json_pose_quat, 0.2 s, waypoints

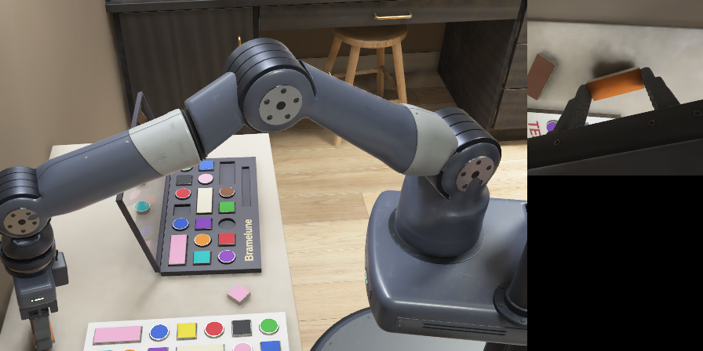R 650 304 37, 11 6 -99, 52 -85 0, 66. Base. Camera 252 829 781, 10 -76 -64, -99 -13 -1
{"arm": {"position": [0.650, 0.304, 0.037], "rotation": [0.015, -0.961, -0.269, -0.059], "gripper": 0.066}, "base": [0.000, 0.000, 0.000]}

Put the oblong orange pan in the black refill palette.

{"arm": {"position": [0.613, 0.295, 0.052], "rotation": [0.014, -0.965, -0.254, -0.058], "gripper": 0.060}}
